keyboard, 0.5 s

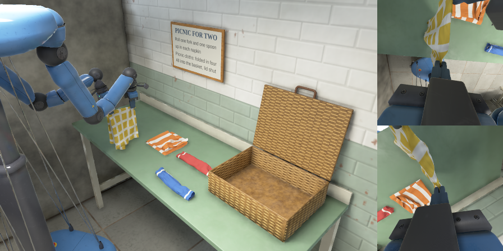R -356 705 1605, -10 96 28, -43 -29 85, 2. L -466 703 1518, 22 97 -6, 63 -19 -76, 4. Base. Camera 1772, -1 47 88, 100 3 0

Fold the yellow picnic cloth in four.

-
